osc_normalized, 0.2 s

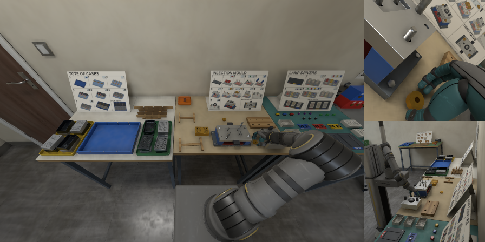R 435 -309 23, 0 1 -100, 100 1 0, 37, tips 13 15 104, 20 64 106, 5 64 106. Base. Head 0 48. Camera 18 158 675, 67 0 -74, 0 -100 0

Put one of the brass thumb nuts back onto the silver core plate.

[0.004, 0.001, -0.034, 0.000, 0.000, 0.000, 0.07, 0.000, 0.000, 0.000, 0.000, 0.000, 0.000, 0.000, 0.000, 0.000, 0.000, 0.000, 0.000, 0.000, 0.000]
